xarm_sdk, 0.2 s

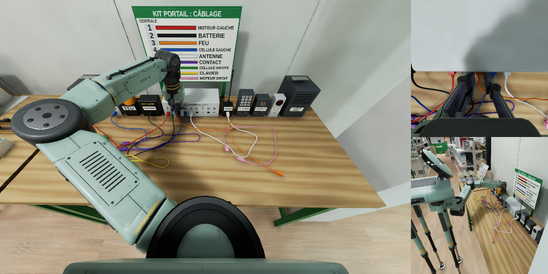R 767 136 56, 8 0 -100, 0 -100 0, 19. Base. Head 0 50. Camera 233 0 505, 64 0 -77, 0 -100 0
arm.set_servo_cartesian([766.7, 135.5, 55.6, -179.8, -4.6, -0.3])
arm.set_gripper_position(134)
base.move(0.0, 0.0, 0.0)
head.move(0.1, 50.3)

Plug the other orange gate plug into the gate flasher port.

arm.set_servo_cartesian([759.3, 130.0, 87.3, -179.8, -4.7, -3.0])
